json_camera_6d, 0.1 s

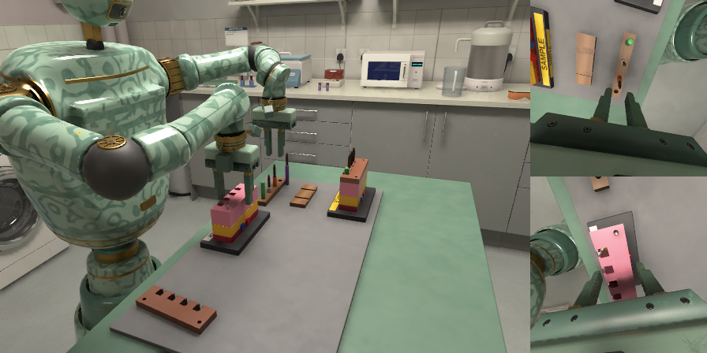R -69 45 837, 4 92 40, 92 12 -37, 60. L 28 -70 1030, 3 92 39, -92 -13 37, 24. Base. Camera 468, -3 -92 -39
{"right": {"position": [-0.069, 0.045, 0.837], "rotation": [0.388, -0.378, 0.841, 0.921, 0.122, -0.370], "gripper": 0.060}, "left": {"position": [0.028, -0.070, 1.030], "rotation": [-0.389, 0.372, -0.842, -0.921, -0.126, 0.370], "gripper": 0.024}, "base": [0.000, 0.000, 0.000]}

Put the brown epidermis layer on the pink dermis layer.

{"right": {"position": [-0.071, 0.015, 0.821], "rotation": [0.364, -0.375, 0.853, 0.931, 0.118, -0.345], "gripper": 0.060}, "left": {"position": [0.028, -0.070, 1.031], "rotation": [-0.389, 0.371, -0.843, -0.921, -0.124, 0.370], "gripper": 0.024}, "base": [0.000, 0.000, 0.000]}
